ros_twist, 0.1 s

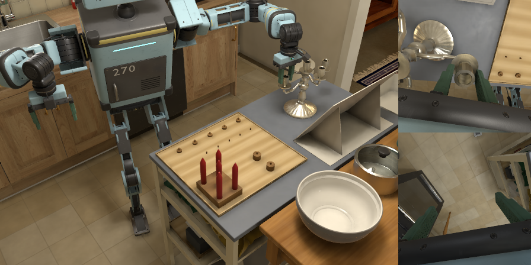R 378 -346 290, 0 0 -100, 0 100 0, 110. L 359 567 207, 0 0 -100, 14 -99 0, 39. Base. Camera 1551 -259 1077, -73 26 -63, 37 93 -4

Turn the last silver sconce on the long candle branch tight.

right_twist: {linear: {x: 0.000, y: 0.000, z: 0.000}, angular: {x: 0.00, y: 0.00, z: 0.00}}
right_gripper: {position: 0.110}
left_twist: {linear: {x: -0.003, y: 0.001, z: -0.008}, angular: {x: 0.00, y: 0.00, z: 2.06}}
left_gripper: {position: 0.039}
cmd_vel: {linear: {x: 0.000, y: 0.000}, angular: {z: 0.00}}
